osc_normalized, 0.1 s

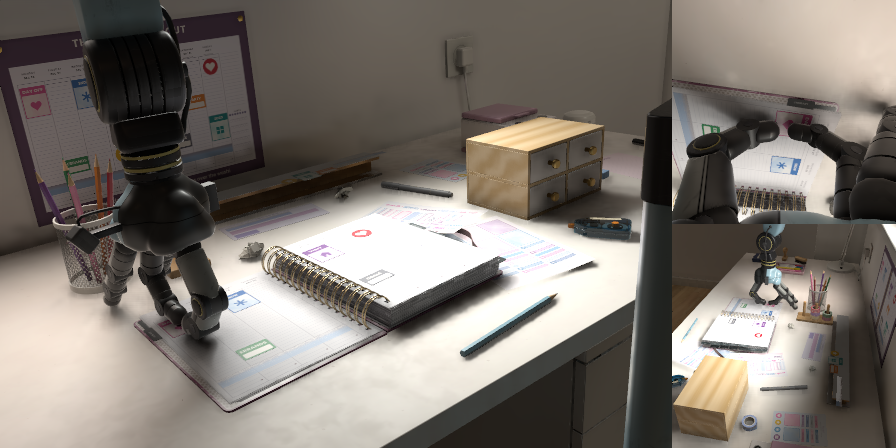R 480 35 8, -2 0 -100, 99 -10 -2, 9, tips 0 -18 158, 30 125 157, 0 15 159, -30 125 157. Base. Camera -101 385 361, 65 -68 -36, -74 -66 -9

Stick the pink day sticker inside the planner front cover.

[0.000, 0.000, 0.000, 0.000, 0.000, 0.000, 0.66, 0.000, 0.000, 0.000, 0.000, 0.000, 0.000, 0.000, 0.007, 0.002, 0.000, 0.000, 0.000, 0.000, 0.000, 0.000]
